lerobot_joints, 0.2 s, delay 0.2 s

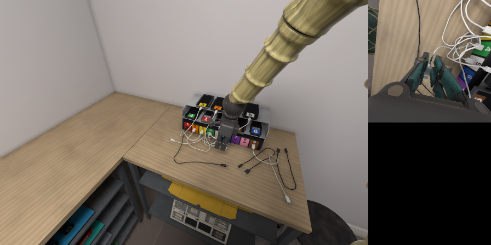R joints 144 4 7 115 -7 -28 119, 673 -164 103, 3 8 -100, 94 -33 0, 15. Torso joints 587. Base. Head 1 38. Camera 137 1 649, 79 1 -61, 2 -100 0
{"j1.pos": 143.8, "j2.pos": 3.9, "j3.pos": 7.5, "j4.pos": 115.2, "j5.pos": -6.5, "j6.pos": -27.5, "j7.pos": 118.6, "grip.pos": 13, "t1.pos": 586.8, "forward.pos": 0.0, "left.pos": 0.0, "turn_left.pos": 0.0, "pan.pos": 1.0, "tilt.pos": 37.6}

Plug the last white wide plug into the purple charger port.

{"j1.pos": 140.5, "j2.pos": 14.6, "j3.pos": 11.9, "j4.pos": 110.4, "j5.pos": -24.3, "j6.pos": -36.2, "j7.pos": 89.3, "grip.pos": 7, "t1.pos": 587.0, "forward.pos": 0.1, "left.pos": 0.0, "turn_left.pos": 0.0, "pan.pos": 1.0, "tilt.pos": 37.6}
